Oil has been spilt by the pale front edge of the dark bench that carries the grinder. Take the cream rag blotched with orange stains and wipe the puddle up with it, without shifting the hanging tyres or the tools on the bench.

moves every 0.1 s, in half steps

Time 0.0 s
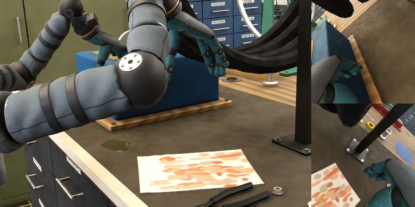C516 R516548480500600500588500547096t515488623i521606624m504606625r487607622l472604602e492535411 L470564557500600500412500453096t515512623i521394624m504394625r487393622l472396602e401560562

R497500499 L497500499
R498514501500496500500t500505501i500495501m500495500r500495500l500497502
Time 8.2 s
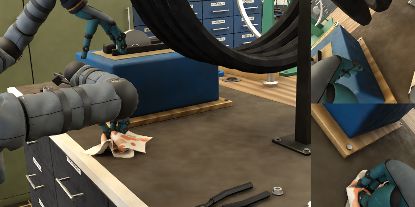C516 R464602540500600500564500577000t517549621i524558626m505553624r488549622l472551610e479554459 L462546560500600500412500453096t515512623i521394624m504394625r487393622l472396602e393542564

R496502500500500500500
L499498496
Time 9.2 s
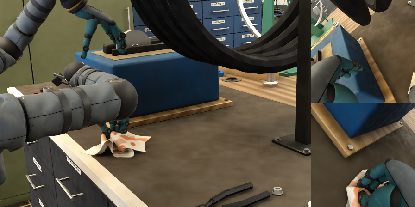C516 R464602540500600500564500577000t517549621i524558626m505553624r488549622l472551610e478555460 L462546560500600500412500453096t515512623i521394624m504394625r487393622l472396602e394542564

R507502512502500499500
R516502526504500499500
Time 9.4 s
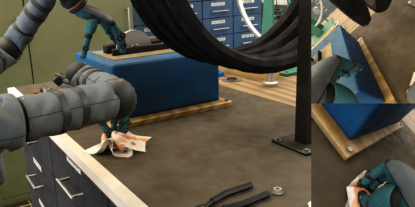C516 R464602542500600501564499577000t517549621i524558626m505553624r488549622l472551610e478555460 L462546559500600500412500453096t515512623i521394624m504394625r487393622l472396602e394542564

R534502522
R548502503
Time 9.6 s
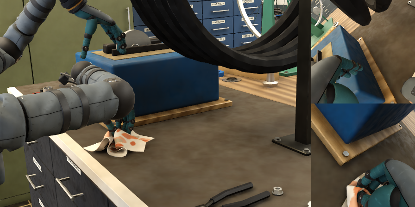C516 R469602545501600501564498577000t517549621i524558626m505553624r488549622l472551610e477555461 L462546560500600500412500453096t515512623i521394624m504394625r487393622l472396602e394542564

R546502470
R528502443
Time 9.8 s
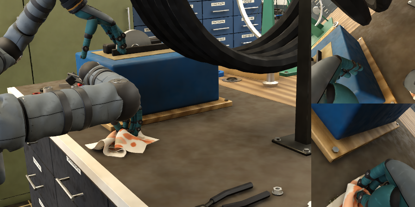C516 R473602541501600502564498577000t517549621i524558626m505553624r488549622l472551610e480555458 L462546560500600500412500453096t515512623i521394624m504394625r487393622l472396602e394542564

R494502434
R460504438
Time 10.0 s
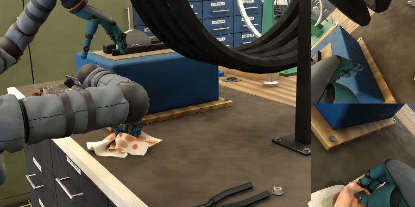C516 R473602536501600502564498577000t517549621i524558626m505553624r488549622l472551610e484555453 L462546559500600500412500453096t515512623i521394624m504394625r487393622l472396602e394542564

R435504458
R425504481
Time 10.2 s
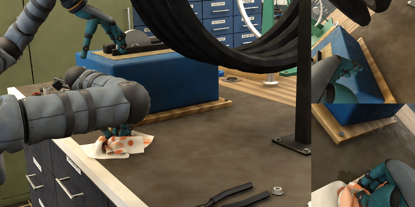C516 R465602531501600503564497577000t517549621i524558626m505553624r488549622l472551610e484554452 L462546559500600500412500453096t515512623i521394624m504394625r487393622l472396602e394542564

R426504508
R435504533
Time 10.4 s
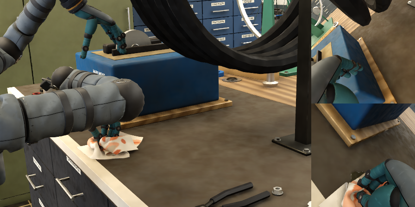C516 R457602533501600502564497577000t517549621i524558626m505553624r488549622l472551610e481554456 L462546559500600500412500453096t515512623i521394624m504394625r487393622l472396602e393542564

R458504554
R484504566
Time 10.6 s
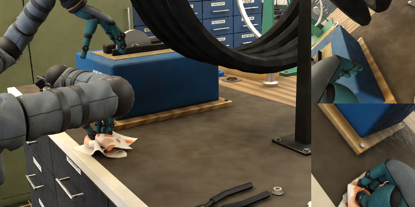C516 R454602540501600502564498577000t517549621i524558626m505553624r488549622l472551610e477554462 L462546559500600500412500453096t515512623i521394624m504394625r487393622l472396602e393542564

R516502565
R541502557
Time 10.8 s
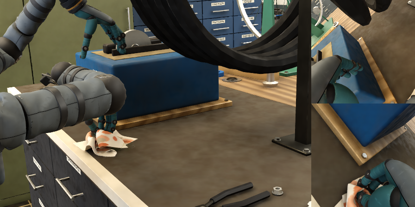C516 R457602547501600501564499577000t517549621i524558626m505553624r488549622l472551610e473553466 L462546560500600500412500453096t515512623i521394624m504394625r487393622l472396602e394542564

R563502536
R575500512
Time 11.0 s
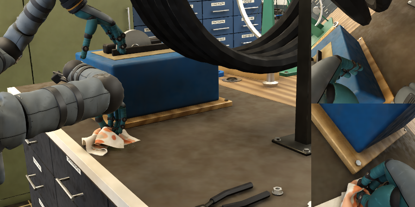C516 R464602550501600501564499577000t517549621i524558626m505553624r488549622l472551610e471553467 L462546560500600500412500453096t515512623i521394624m504394625r487393622l472396602e394542564

R573500485
R562500460
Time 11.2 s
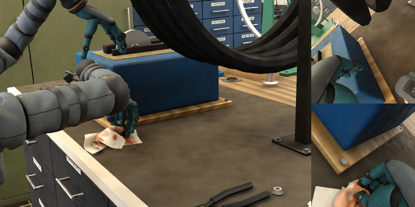C516 R470602549500600501564499577000t517549621i524558626m505553624r488549622l472551610e474553464 L462546560500600500412500453096t515512623i521394624m504394625r487393622l472396602e394542564

R537500439
R511502427 L496498495
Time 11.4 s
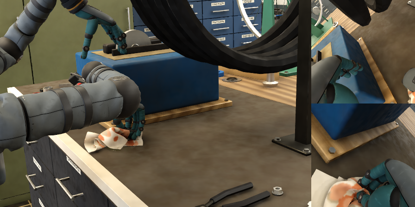C516 R475602541501600502564498577000t517549621i524558626m505553624r488549622l472551610e480553458 L462546559500600500412500453096t515512623i521394624m504394625r487393622l472396602e394542564

R480500429
R455500438
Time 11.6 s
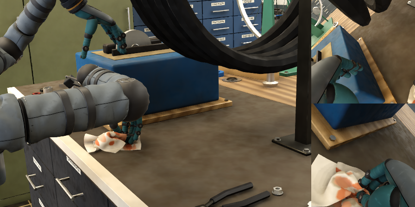C516 R472602534501600502564498577000t517549621i524558626m505553624r488549622l472551610e484553453 L462546559500600500412500453096t515512623i521394624m504394625r487393622l472396602e393542564

R436502460
R428504484
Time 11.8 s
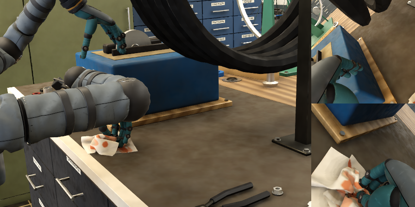C516 R464602530501600502564498577000t517549621i524558626m505553624r488549622l472551610e484553452 L462546559500600500412500453096t515512623i521394624m504394625r487393622l472396602e393542564

R428502512
R439502536
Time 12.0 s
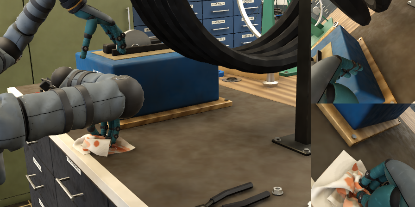C516 R457602533501600502564498577000t517549621i524558626m505553624r488549622l472551610e481553456 L462546559500600500412500453096t515512623i521394624m504394625r487393622l472396602e393542564

R463504555
R489502566
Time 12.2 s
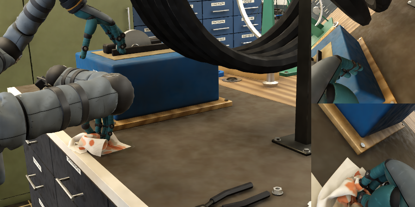C516 R454602540501600502564498577000t517549621i524558626m505553624r488549622l472551610e477552462 L462546559500600500412500453096t515512623i521394624m504394625r487393622l472396602e393542564

R516502566
R541502557
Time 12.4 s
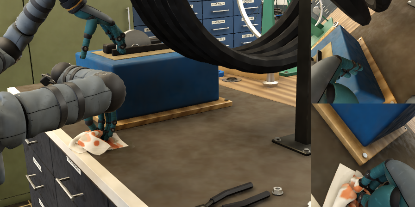C516 R456602547501600501564499577000t517549621i524558626m505553624r488549622l472551610e472552466 L462546560500600500412500453096t515512623i521394624m504394625r487393622l472396602e393542564

R563502536
R575500512
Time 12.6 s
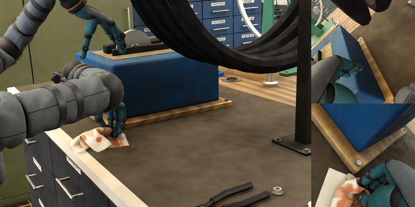C516 R463602550501600501564499577000t517549621i524558626m505553624r488549622l472551610e471552467 L462546560500600500412500453096t515512623i521394624m504394625r487393622l472396602e394542564

R575500485 L500498496
R564502461
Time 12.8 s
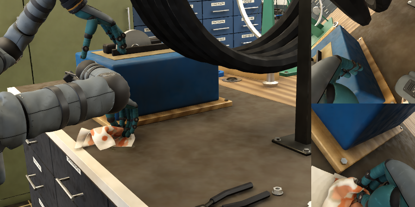C516 R470602549501600501564499577000t517549621i524558626m505553624r488549622l472551610e474552464 L462546560500600500412500453096t515512623i521394624m504394625r487393622l472396602e394542564

R537502439
R511502427
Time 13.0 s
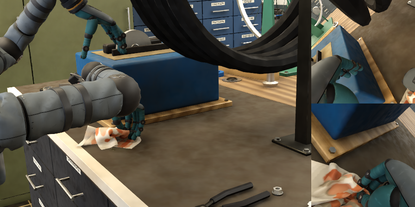C516 R475602541501600502564498577000t517549621i524558626m505553624r488549622l472551610e480552458 L462546559500600500412500453096t515512623i521394624m504394625r487393622l472396602e394542564

R480502430
R456504440
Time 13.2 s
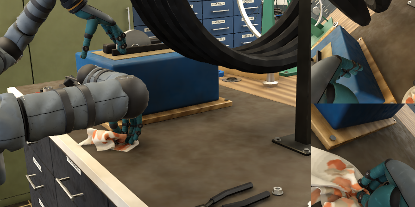C516 R473602536501600502564498577000t517549621i524558626m505553624r488549622l472551610e484552453 L462546559500600500412500453096t515512623i521394624m504394625r487393622l472396602e394542564

R436504460
R426504481
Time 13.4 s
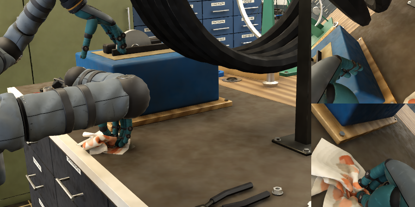C516 R465602531501600503564497577000t517549621i524558626m505553624r488549622l472551610e484551452 L462546559500600500412500453096t515512623i521394624m504394625r487393622l472396602e393542564

R427504510
R438504534
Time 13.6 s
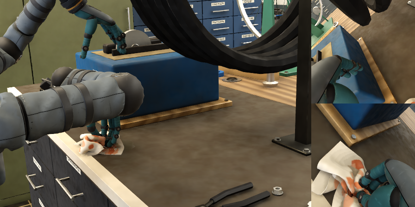C516 R457602533501600502564497577000t517549621i524558626m505553624r488549622l472551610e481551456 L462546559500600500412500453096t515512623i521394624m504394625r487393622l472396602e393542564

R460504553
R484504566
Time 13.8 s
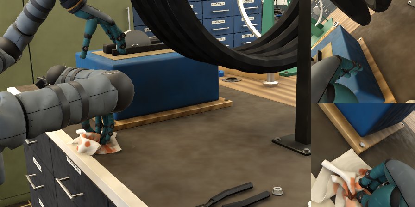C516 R454602539501600502564498577000t517549621i524558626m505553624r488549622l472551610e477551462 L462546559500600500412500453096t515512623i521394624m504394625r487393622l472396602e393542564

R515502567
R537502559
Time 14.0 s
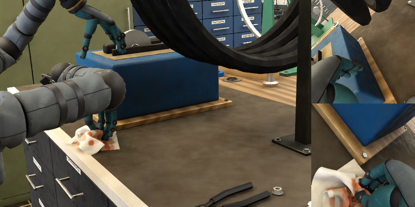C516 R456602547501600501564499577000t517549621i524558626m505553624r488549622l472551610e473551466 L462546560500600500412500453096t515512623i521394624m504394625r487393622l472396602e394542564

R530502534
R512502508
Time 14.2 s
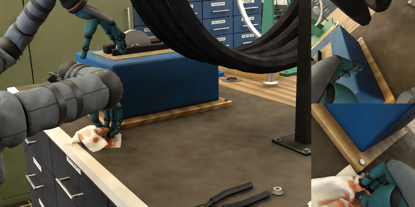C516 R459602550501600501564499577000t517549621i524558626m505553624r488549622l472551610e471551467 L462546560500600500412500453096t515512623i521394624m504394625r487393622l472396602e394542564

hold
hold
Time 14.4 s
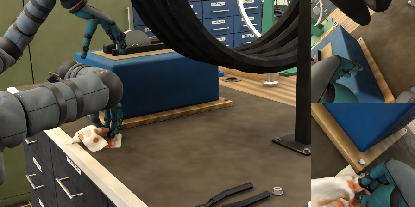C516 R459602550501600502564498577000t517549621i524558626m505553624r488549622l472551610e471551467 L462546559500600500412500453096t515512623i521394624m504394625r487393622l472396602e394542564

R506502498
R535502502499500498500
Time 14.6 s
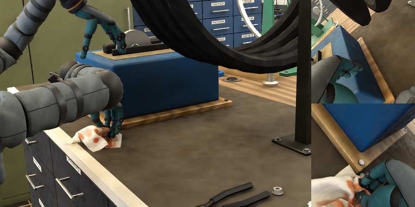C516 R460602550501600502564498577000t517549621i524558626m505553624r488549622l472551610e471551467 L462546559500600500412500453096t515512623i521394624m504394625r487393622l472396602e394542564

R565502503
R571502484
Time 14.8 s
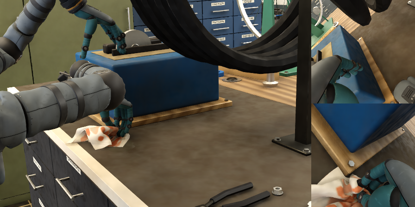C516 R468602550501600501564498577000t517549621i524558626m505553624r488549622l472551610e472551466 L462546560500600500412500453096t515512623i521394624m504394625r487393622l472396602e394542564

R562502460
R539502438
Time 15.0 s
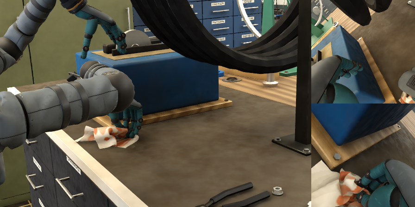C516 R474602545501600502564498577000t517549621i524558626m505553624r488549622l472551610e477551461 L462546560500600500412500453096t515512623i521394624m504394625r487393622l472396602e394542564

R512502429
R480502430
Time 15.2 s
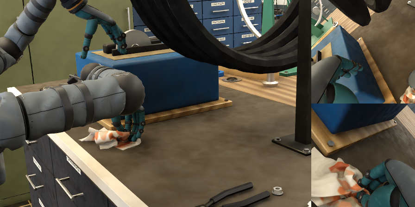C516 R474602538501600502564498577000t517549621i524558626m505553624r488549622l472551610e482551455 L462546559500600500412500453096t515512623i521394624m504394625r487393622l472396602e394542564

R455502438
R437504457
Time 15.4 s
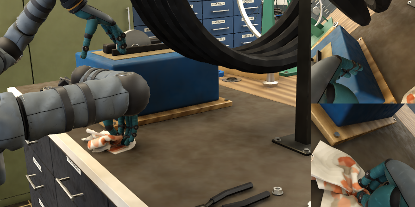C516 R469602532502600502564497577000t517549621i524558626m505553624r488549622l472551610e484550452 L462546559500600500412500453096t515512623i521394624m504394625r487393622l472396602e393542564

R427504482
R427504510
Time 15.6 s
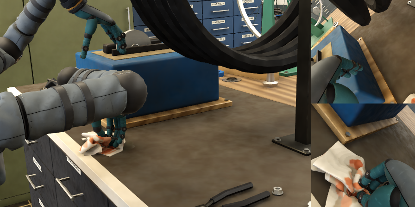C516 R463602531502600502564497577000t517549621i524558626m505553624r488549622l472551610e483550453 L462546559500600500412500453096t515512623i521394624m504394625r487393622l472396602e393542564

R436504535
R459504556
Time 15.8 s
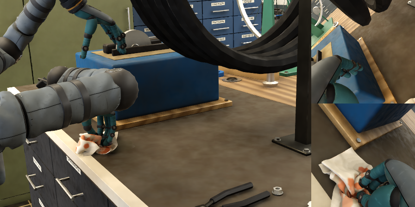C516 R455602536502600502564498577000t517549621i524558626m505553624r488549622l472551610e479550459 L462546559500600500412500453096t515512623i521394624m504394625r487393622l472396602e393542564

R485504568
R516502565
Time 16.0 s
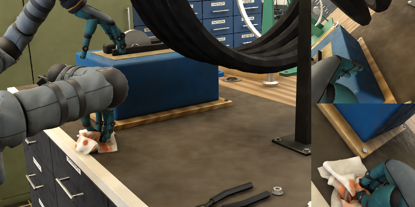C516 R455602543502600501564498577000t517549621i524558626m505553624r488549622l472551610e474550464 L462546560500600500412500453096t515512623i521394624m504394625r487393622l472396602e393542564

R541502557
R563502538
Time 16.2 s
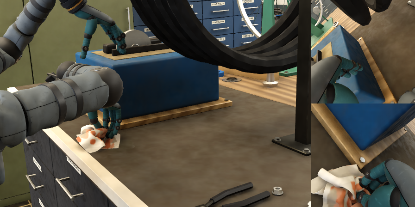C516 R460602549501600501564499577000t517549621i524558626m505553624r488549622l472551610e471550467 L462546560500600500412500453096t515512623i521394624m504394625r487393622l472396602e394542564

R573500513
R573500483
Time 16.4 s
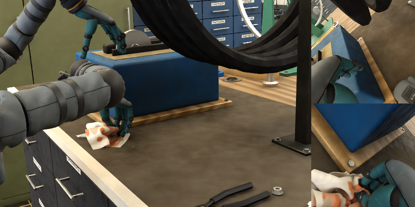C516 R468602550501600501564499577000t517549621i524558626m505553624r488549622l472551610e472550466 L462546560500600500412500453096t515512623i521394624m504394625r487393622l472396602e394542564

R560500460
R536500442
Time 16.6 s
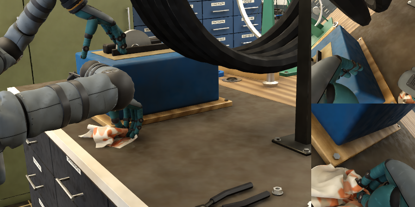C516 R473602547501600501564498577000t517549621i524558626m505553624r488549622l472551610e477550461 L462546560500600500412500453096t515512623i521394624m504394625r487393622l472396602e394542564

R510502430
R480502430
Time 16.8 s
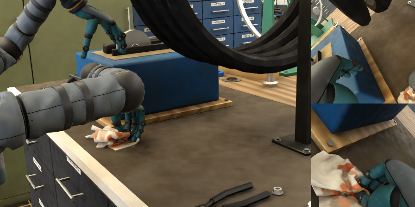C516 R474602537501600502564498577000t517549621i524558626m505553624r488549622l472551610e482550455 L462546559500600500412500453096t515512623i521394624m504394625r487393622l472396602e394542564

R455502438
R436504460
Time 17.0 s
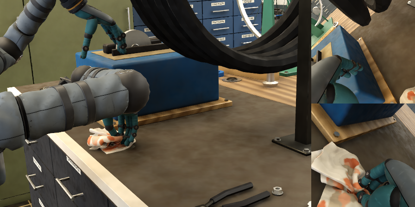C516 R469602531502600502564497577000t517549621i524558626m505553624r488549622l472551610e484549452 L462546559500600500412500453096t515512623i521394624m504394625r487393622l472396602e393542564

R425504483
R425504511
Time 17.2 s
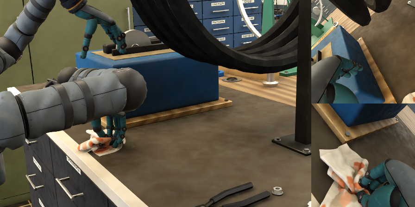C516 R461602531502600502564497577000t517549621i524558626m505553624r488549622l472551610e483548453 L462546559500600500412500453096t515512623i521394624m504394625r487393622l472396602e393542564

R437504537
R459504556
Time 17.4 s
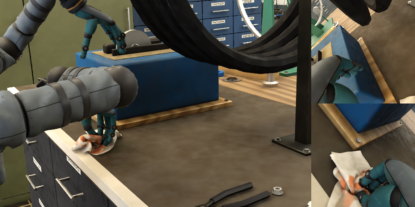C516 R455602536502600502564498577000t517549621i524558626m505553624r488549622l472551610e479548459 L462546559500600500412500453096t515512623i521394624m504394625r487393622l472396602e393542564

R481504563
R494504541
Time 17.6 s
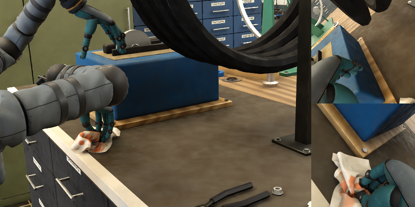C516 R454602542502600501564498577000t517549621i524558626m505553624r488549622l472551610e474549464 L462546560500600500412500453096t515512623i521394624m504394625r487393622l472396602e393542564

R497504514
hold
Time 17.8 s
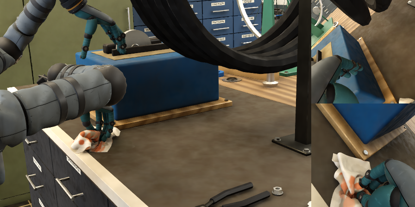C516 R454602543502600501564498577000t517549621i524558626m505553624r488549622l472551610e473549465 L462546559500600500412500453096t515512623i521394624m504394625r487393622l472396602e394542564

hold
R515498484
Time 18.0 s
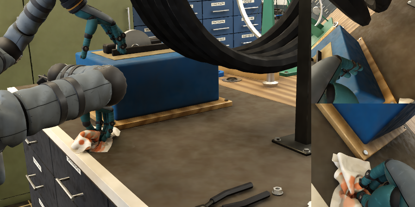C516 R454602543501600501564498577000t517549621i524558626m505553624r488549622l472551610e473549465 L462546559500600500412500453096t515512623i521394624m504394625r487393622l472396602e394542564

R535494468
R557490453
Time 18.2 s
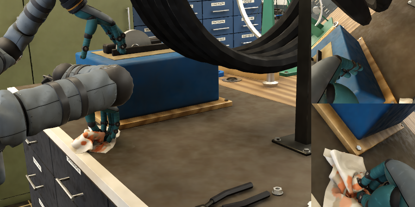C516 R459601539501600501564498577000t517549621i524558626m505553624r488549622l472551610e477548462 L462546560500600500412500453096t515512623i521394624m504394625r487393622l472396602e394542564

R568488442
R572488437
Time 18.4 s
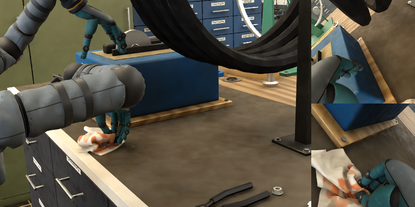C516 R468600532501600501564498577000t517549621i524558626m505553624r488549622l472551610e482547454 L462546559500600500412500453096t515512623i521394624m504394625r487393622l472396602e394542564

R574490436
R572490437
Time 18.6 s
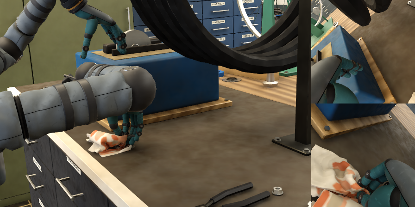C516 R474599527501600502564498577000t517549621i524558626m505553624r488549622l472551610e487547446 L462546559500600500412500453096t515512623i521394624m504394625r487393622l472396602e394542564

R572490437
R575492438
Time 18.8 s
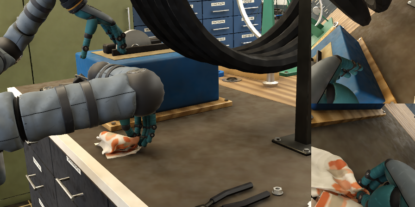C516 R484598519501600501564498577000t517549621i524558626m505553624r488549622l472551610e491546437 L462546559500600500412500453096t515512623i521394624m504394625r487393622l472396602e393542564

R575492438
R574492436
